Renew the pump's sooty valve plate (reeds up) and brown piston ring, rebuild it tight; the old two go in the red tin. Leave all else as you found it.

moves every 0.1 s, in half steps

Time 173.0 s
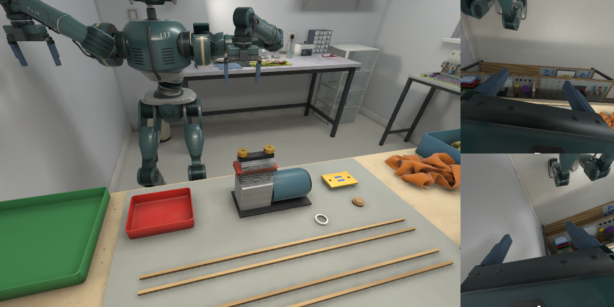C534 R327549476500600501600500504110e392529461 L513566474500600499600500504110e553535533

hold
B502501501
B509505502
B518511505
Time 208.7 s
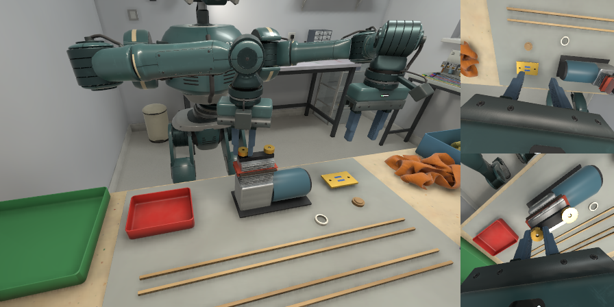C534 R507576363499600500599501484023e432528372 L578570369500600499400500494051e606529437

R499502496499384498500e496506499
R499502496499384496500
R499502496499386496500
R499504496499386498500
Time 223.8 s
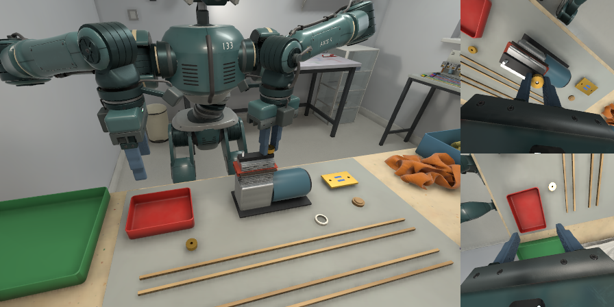C534 R455570345500600499520499402074e389528381 L521576367499600501579500561023e580511413

L502498493497394499500e489476504
L502498495497392499500
L502498495497392499500
L502498495497392499500e487474505
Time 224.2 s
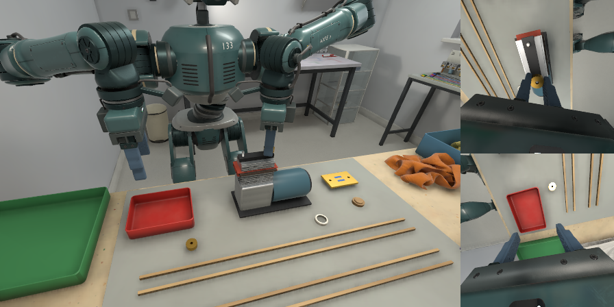C534 R455570345500600499520499402074e389528381 L521576366499600501524499597023e578507414

L502498495497398497500
L502498495499436496500
L502498495499476498500
hold
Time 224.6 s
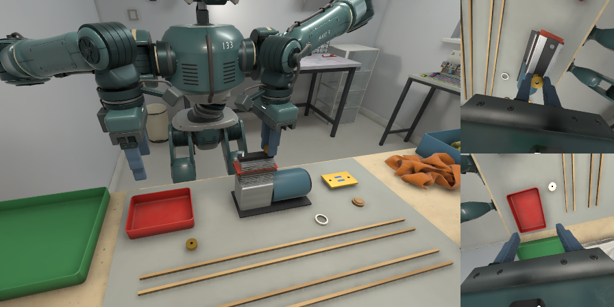C534 R455570345500600499520499402074e389528380 L521576366500600501467499594023e576504415

hold
L503498497500546500510
L503498497500590500508e508516497
L501500497500612500500
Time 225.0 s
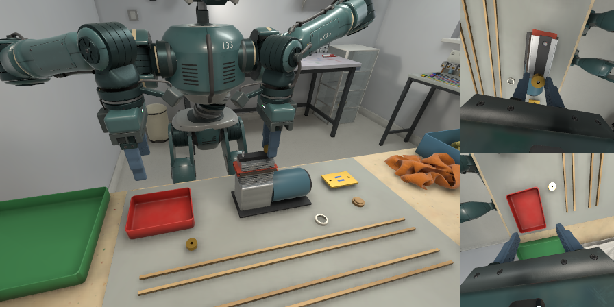C534 R455570345500600499520499402074e389528381 L522576366500600500497500600031e577506414

L500500500499612498500
L498500501500612500500e509520495
L500502500502612499500
L500502500502612499500
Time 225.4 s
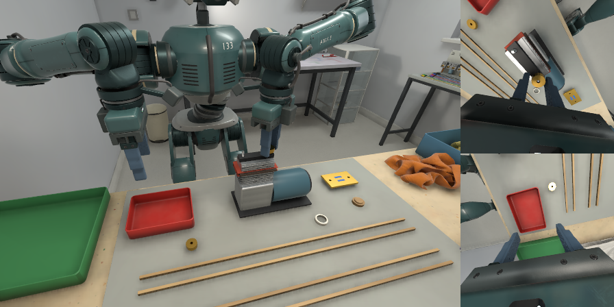C534 R455570345500600499520499402074e389528380 L522576366500600500571500571031e579510413

L500500500502612499500e507518495
L500500500500612500500
L500500500500614500500
L501502502502614499500e505518496
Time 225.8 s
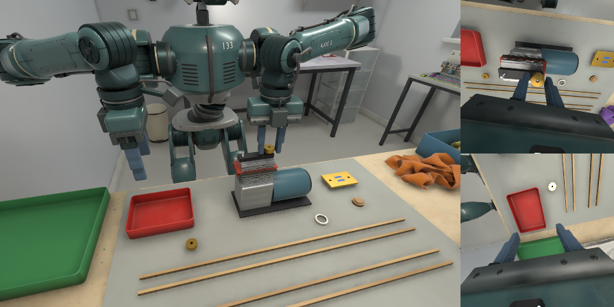C534 R455570345500600499520499402074e389528380 L522576366500600500600500507031e581515412

L500500500502612499500
L500500500500612500500e501512496
L500500500500612500500
L500500500502612499500
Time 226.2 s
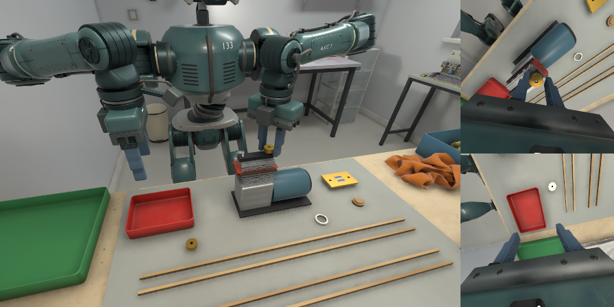C534 R455570345500600499520499402074e389528381 L522576366500600500566500425031e582518412

L500500500502612499500e501510497
L500500500502612499500
L500500500500612500500
L500502500500612500500
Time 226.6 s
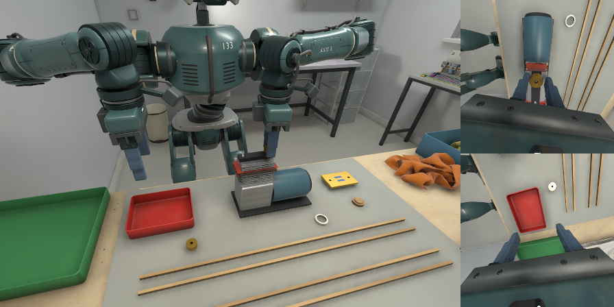C534 R455570345500600499520499402074e389528381 L522576366500600500500500400031e582521411

L500502500502612499500e501510497
L500500500502614499500
L500500500502614499500
L500500500501612502500e502510499
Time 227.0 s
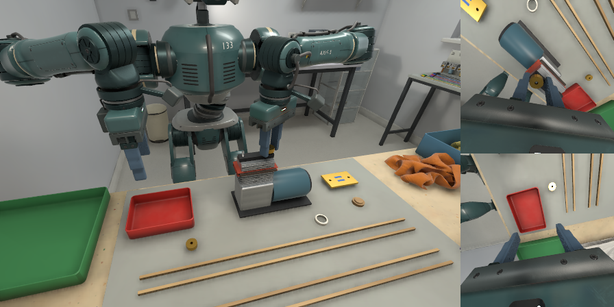C534 R455570345500600499520499402074e389528381 L522576366501600500420501440031e582524410

L500500500501612502500
L500500500500612500500
L500500500500604500500
L500500500500568500500e503502501
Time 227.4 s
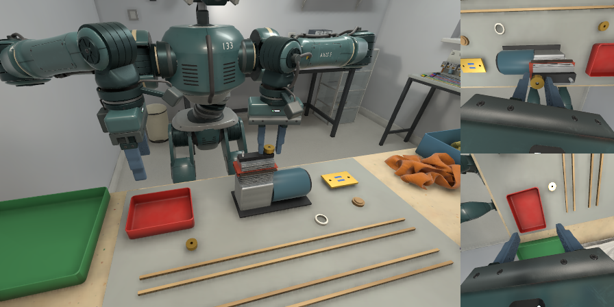C534 R455570345500600499520499402074e389528381 L522576366500600500401500515031e583527410

hold
hold
L500500500500500500483
hold
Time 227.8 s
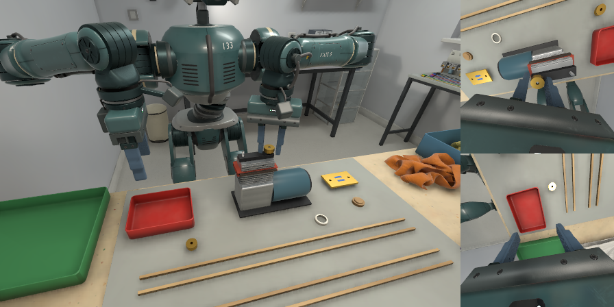C534 R455570345500600499520499402074e389528380 L522576366500600500403500526031e583526410

L500498500
hold
L502498499500492500500
L502498499500452500500
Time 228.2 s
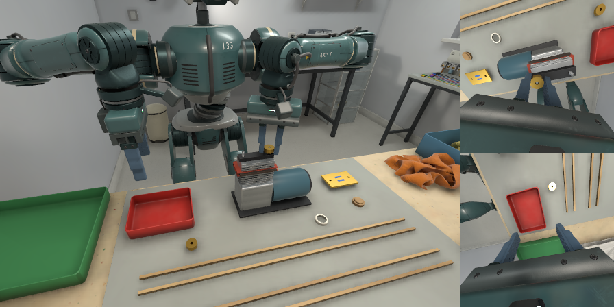C534 R455570345500600499520499402074e389528381 L521576366500600500403500525025e583526410

L502498499500410500500
L500498500500390500500e499486503
L500498500499386498500
L500498500499384498500
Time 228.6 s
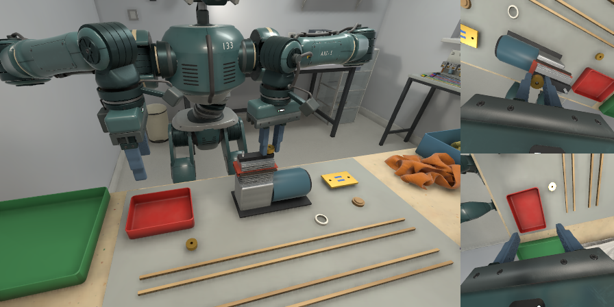C534 R455570345500600499520499402074e389528381 L522576366500600500411500454025e583524410

L500498500499384498500e496484501
L497498499500386500500
L497498499498386501500
L497498499498386501500e494482502
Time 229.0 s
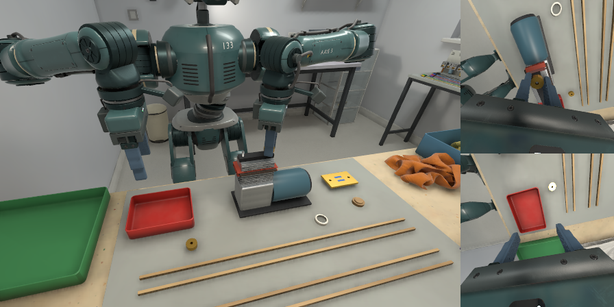C534 R455570345500600499520499402074e389528381 L522576366500600500464500407025e583522411

L497498497497384499500
L497498497497384499500
L496498495498384501500e494482502
L498498494498386501500
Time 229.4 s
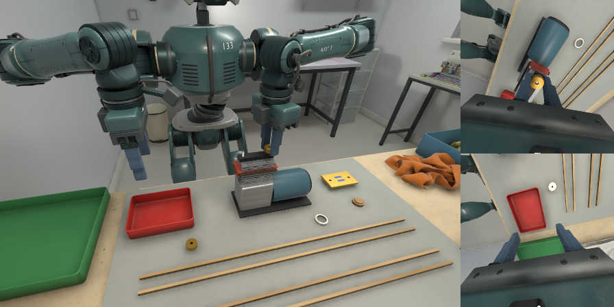C534 R455570345500600499520499402074e389528381 L522576366500600501555501416025e582519412

L498498494496386499500
L498498494496384499500e495480504
L498498494496384499500
L500498494497386499500
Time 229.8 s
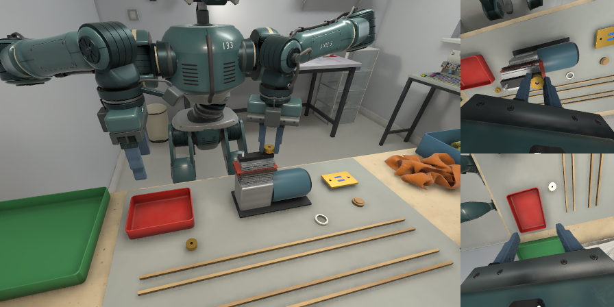C534 R455570345500600499520499402074e389528381 L522576367500600501599500484024e581515412

L500498494497386499500e493478505
L502498493497384499500
L502498493497384499500e491476505
L502498493497384499500
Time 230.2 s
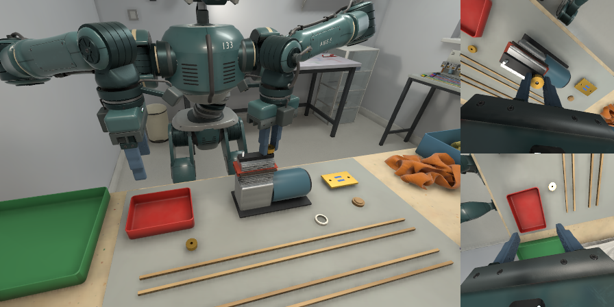C534 R455570345500600499520499402074e389528381 L521576367500600501578500562024e580511413

L502498493497384499500e489474506
L502498493497384499500
L504498494497386499500
L504498494497386499500e486472507
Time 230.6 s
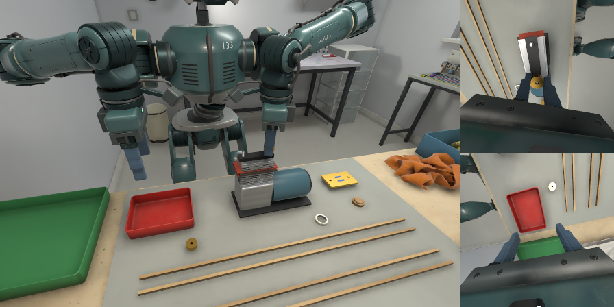C534 R455570345500600499520499402074e389528381 L521576366499600501506499600024e578507414

L504498494497392499500
L503498497497430497500
L503498497
L503498497499496498500
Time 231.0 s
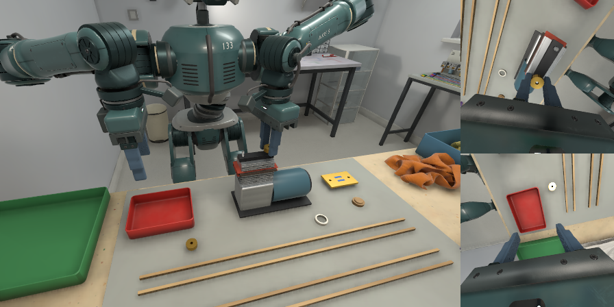C534 R455570345500600499520499402074e389528380 L521576366500600500456500590024e576503415

hold
hold
L503498497499546498510
L503498497499594498507
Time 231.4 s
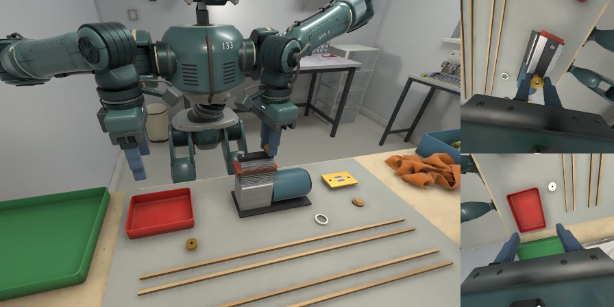C534 R455570345500600499520499402074e389528381 L521576366500600500466500594025e576504415

L503498497500614500500e511522494
L502502499502616499500
L500500500502616499500
L501500502500614500500e509520495
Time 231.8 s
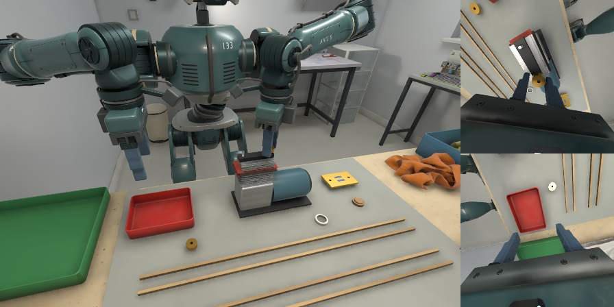C534 R455570345500600499520499402074e389528380 L522576366500600500556500583031e579509414

L501500502500614500500
L500500500500614500500
L500502500502616499500e505518496
L500502500502616499500
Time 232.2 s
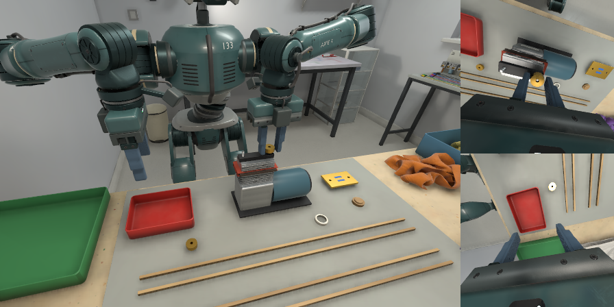C534 R455570345500600499520499402074e389528381 L522576366500600500599500514031e581513413

L498500501502614499500
L500500500500614500500e502516495
L500500500500614500500
L500500500500616500500
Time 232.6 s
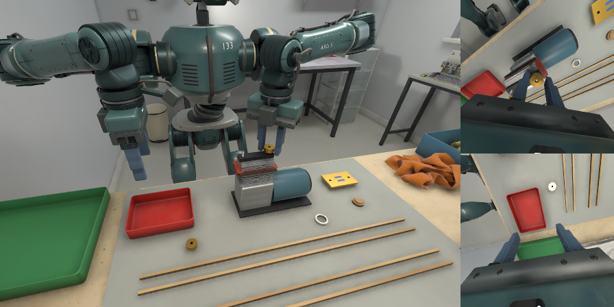C534 R455570345500600499520499402074e389528381 L522576366500600500577500436031e581517412

L500500500502616499500e503514497
L500502500502614499500
L500500500500614500500
L500500500500614500500e504512499
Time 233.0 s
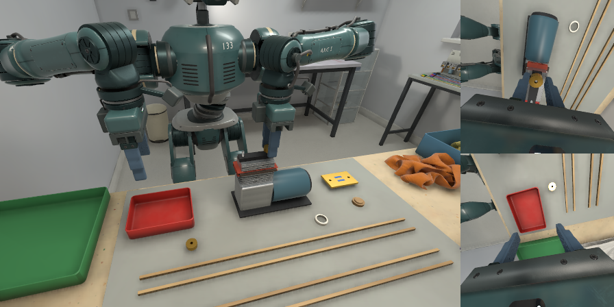C534 R455570345500600499520499402074e389528381 L522576366500600500515500401031e582521411

L500500500502614499500
L500500500502616499500
L500500500500616500500e501512497
L501502502500614500500
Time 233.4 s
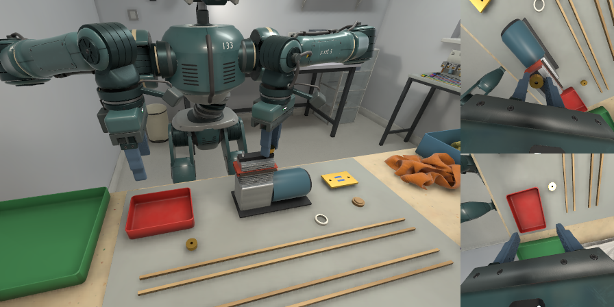C534 R455570345500600499520499402074e389528381 L522576366500600500429500430031e582523410

L500500500500614500500
L500500500502614499500e499506498
L500500500502616499500
L500500500500608500500
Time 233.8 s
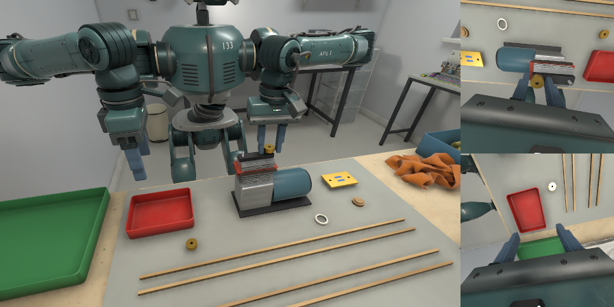C534 R455570345500600499520499402074e389528380 L522576366501600500400501506031e582525410

L500500500501568502500
L500500500500526500500
hold
L500500500500500500483
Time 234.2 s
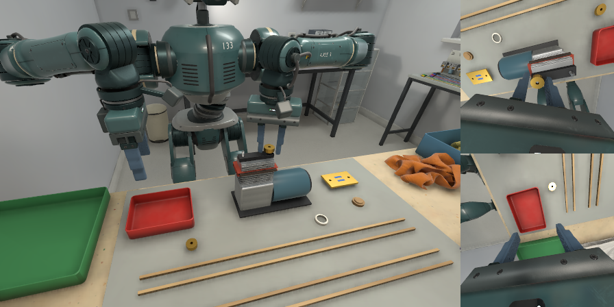C534 R455570345500600499520499402074e389528381 L522576366500600500403500526031e583527410

hold
hold
hold
L502498499500492500500
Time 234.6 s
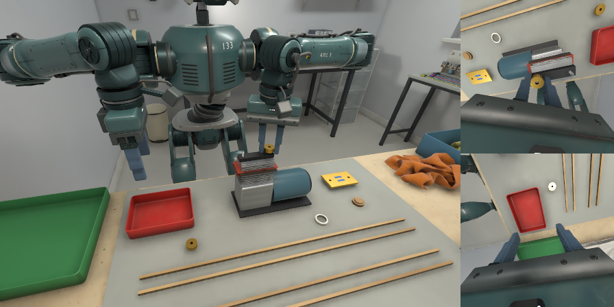C534 R455570345500600499520499402074e389528381 L521576366500600500403500525025e583527410

L502498499500454500500e498490501
L502498499500410500500
L502498499500388500500
L500498500499386498500e496484501
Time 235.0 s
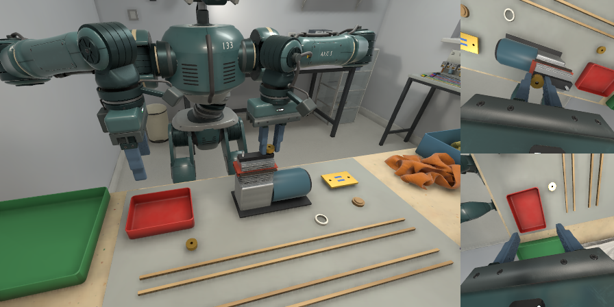C534 R455570345500600499520499402074e389528380 L522576366500600500407500463025e583526410

L500498500499386498500
L499498498499384498500
L499498498499384498500e496486501
L499498498497386499500
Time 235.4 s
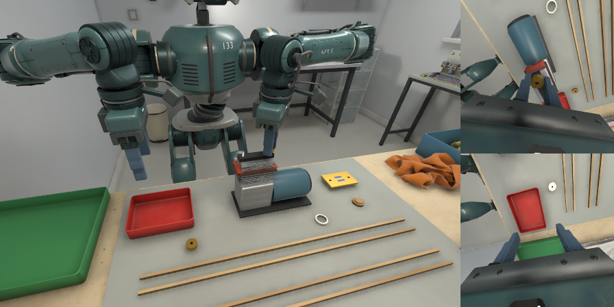C534 R455570345500600499520499402074e389528381 L522576366500600500465500406025e583523411

L499498498497386499500e494480502
L499498496498384501500
L499498496498384501500e494482502
L499498496497386499500
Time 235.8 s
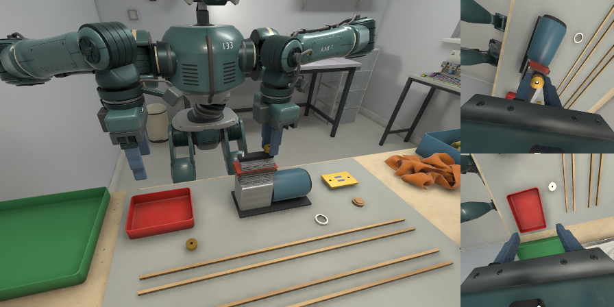C534 R455570345500600499520499402074e389528381 L522576366500600501546501411025e582520411

L498498494497386499500e494482502
L498498494497384499500
L498498494497384499500e495480504
L500498494496384499500
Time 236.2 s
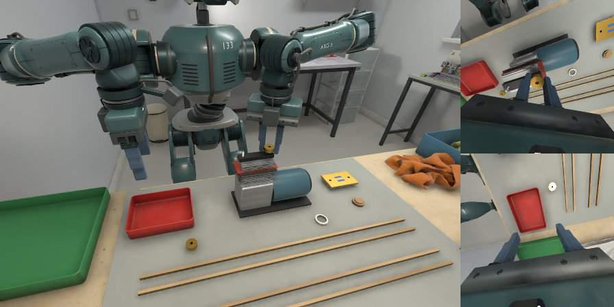C534 R455570345500600499520499402074e389528381 L522576367500600501597501474025e581516412

L500498494496384499500e493478505
L500498494497386499500
L500498494497386499500e491478503
L502498493497384497500
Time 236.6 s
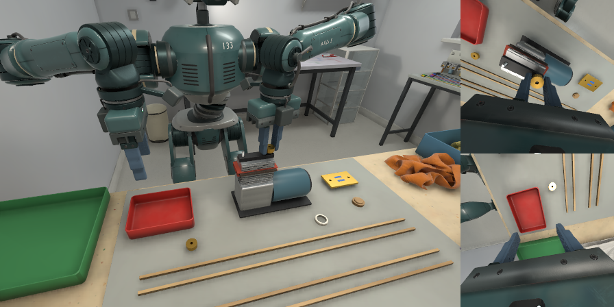C534 R455570345500600499520499402074e389528381 L521576367499600501584500554025e580512413

L502498493497384497500e489474504
L502498493497384499500
L502498495497386499500e488474507
L502498495499386498500
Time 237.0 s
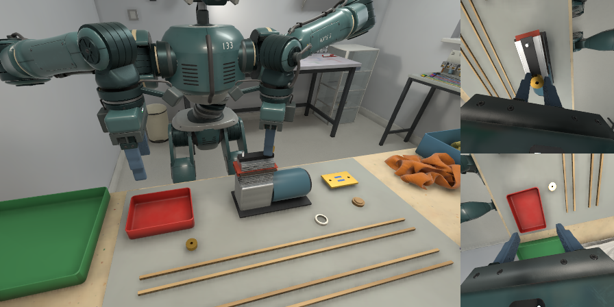C534 R455570345500600499520499402074e389528381 L521576366499600500517500599025e578508414

L502498495499384498500
L502498495497392499500e485472506
L503498497497432499500
L503498497499474498500
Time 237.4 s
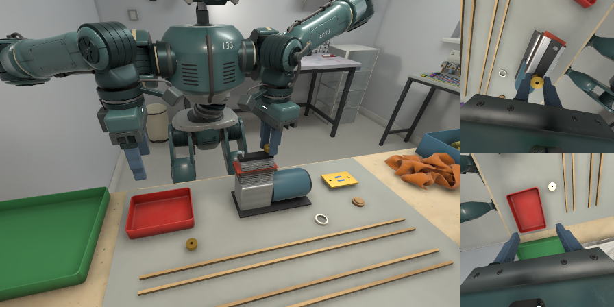C534 R455570345500600499520499402074e389528380 L521576366499600500458499591025e576503415

hold
hold
L503498497499546498510
L503498497499592498506
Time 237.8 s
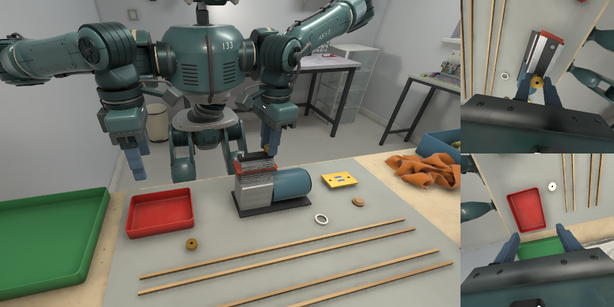C534 R455570345500600499520499402074e389528380 L521575366500600500476500597030e576504415

L503498497499614498500e511522494
L500502500500616500500
L498502501502616499500e509520495
L500502500502616499500
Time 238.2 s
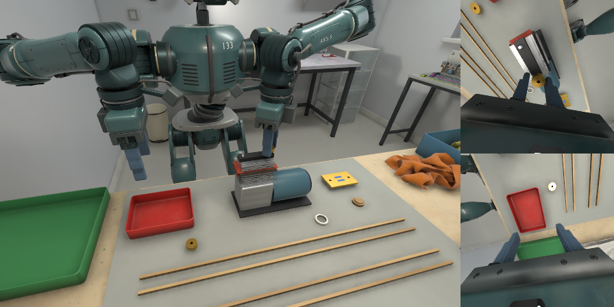C534 R455570345500600499520499402074e389528380 L522576366500600500547500588031e579509414

L500500500502614499500
L502500499500614500500e508518497
L501500502500614500500
L498500501500616500500
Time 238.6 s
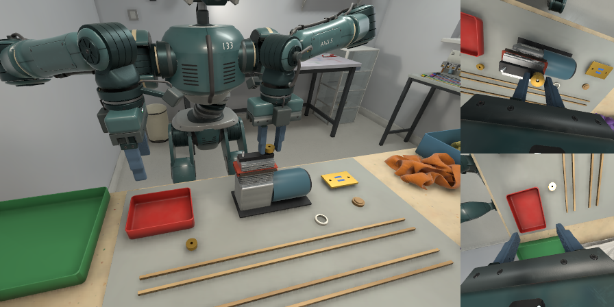C534 R455570345500600499520499402074e389528381 L522575366500600500599500514031e581513413

L500502500502616499500e502518493
L502500499502614499500
L500500500502614499500
L500500500500614500500e503514497
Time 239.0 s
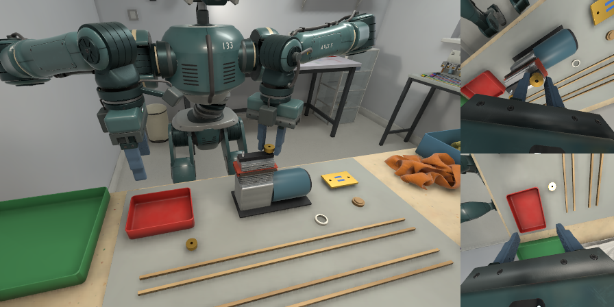C534 R455570345500600499520499402074e389528381 L522576366500600500577500436031e581518412

L500500500500614500500
L500500500500616500500
L500502500502616499500e501514496
L500500500502614499500
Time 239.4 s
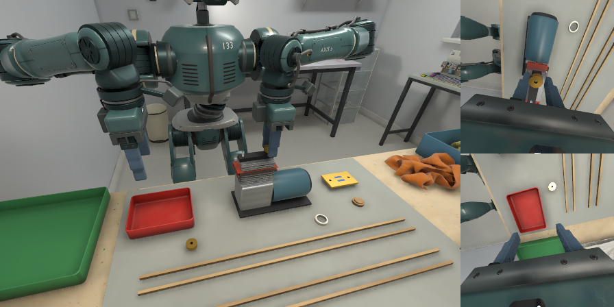C534 R455570345500600499520499402074e389528381 L522575366500600500504500400031e582521411

L501500502500614500500
L500500500500614500500e502508499
L500500500500616500500
L498500501502616499500
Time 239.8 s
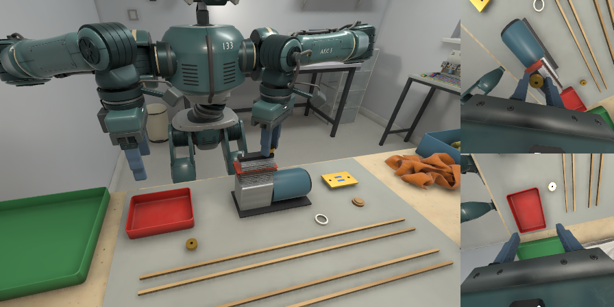C534 R455570345500600499520499402074e389528380 L522575366500600500429500430031e582523411

L500502500502614499500
L500500500500606500500e499510496
L500500500500568500500
L500500500500526500500
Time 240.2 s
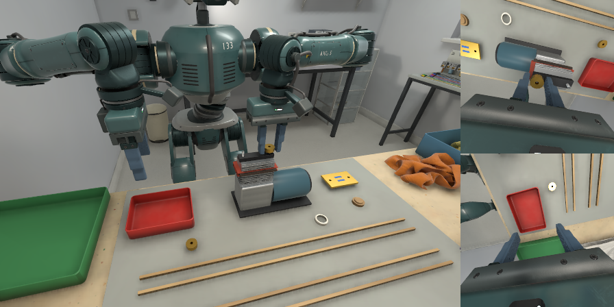C534 R455570345500600499520499402074e389528380 L522575366500600500401500483031e583525410

hold
L500500500500500500483
L500498500
hold
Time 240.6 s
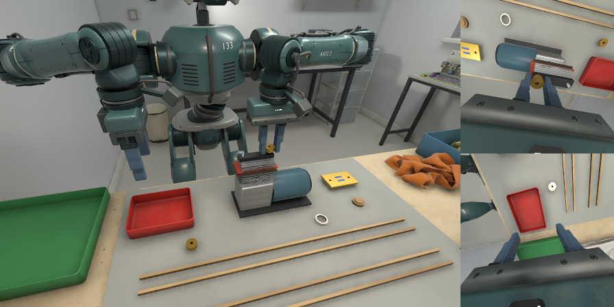C534 R455570345500600499520499402074e389528381 L522576366500600500401500484025e583526410

hold
L500498500500492500500
L500498500500454500500
L500498500500412500500e499486503
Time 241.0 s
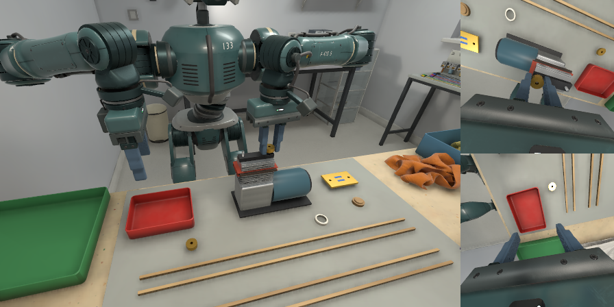C534 R455570345500600499520499402074e389528380 L522576366500600500407500463025e583525410

L500498500498390501500
L500498500498386501500
L497498499498386501500e499484504
L497498499498384501500
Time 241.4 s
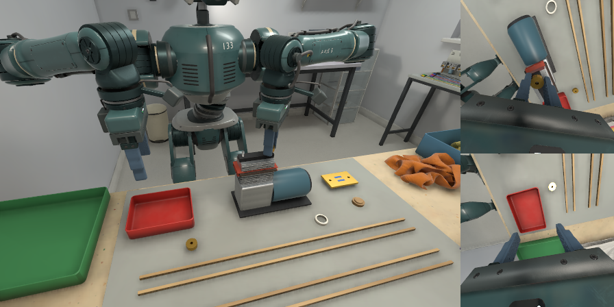C534 R455570345500600499520499402074e389528380 L522576366500600500455500411025e583523411

L497498499497384499500
L497498497497386499500e496486501
L497498497498386501500
L497498497498384501500e495480504
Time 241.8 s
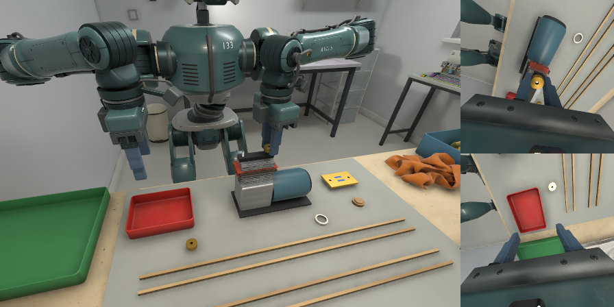C534 R455570345500600499520499402074e389528381 L522576366500600501546501411024e582520411

L498498494498384501500
L498498494496384499500
L498498494496384499500e495480504
L500498494496386499500
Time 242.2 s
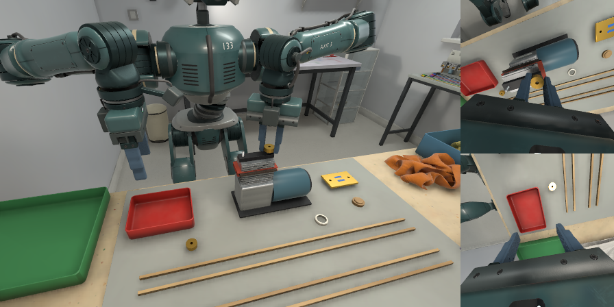C534 R455570345500600499520499402074e389528381 L522576367500600501597500474024e581516412

L500498494497386499500
L500498494497384499500e493478505
L500498494497384499500
L502498493497386499500
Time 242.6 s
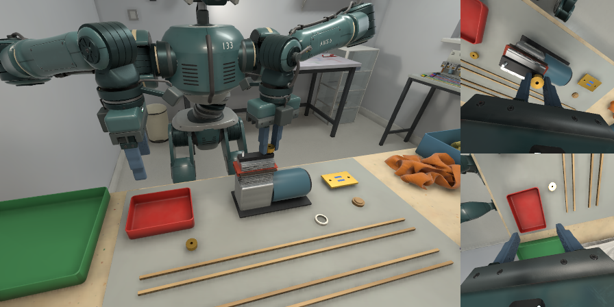C534 R455570345500600499520499402074e389528381 L521576367500600501584500554024e580512413

L502498493497386499500e491476505
L502498493497384499500
L502498495497384499500
L502498495497384499500e488474507
